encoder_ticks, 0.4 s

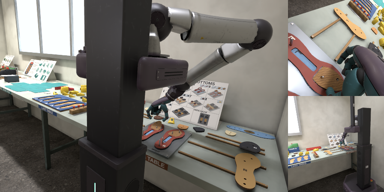R joints 46 91 48 114 -67 29 -65, 315 113 62, -5 -4 -100, -29 96 -2, 39, tips 15 10 115, 15 84 117, 6 43 74, -10 40 66, -21 39 60. Torso joints 853. Base. Camera -387 -321 378, 78 59 -23, 62 -78 7
2571,3079,2591,3347,1287,2383,1311,39,15,10,115,15,84,117,6,43,74,-10,40,66,-21,39,60,853,0,0,2048

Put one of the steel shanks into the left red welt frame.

2589,3036,2630,3388,1306,2407,1331,39,15,10,115,15,84,116,6,44,73,-10,40,66,-21,39,60,853,0,0,2048
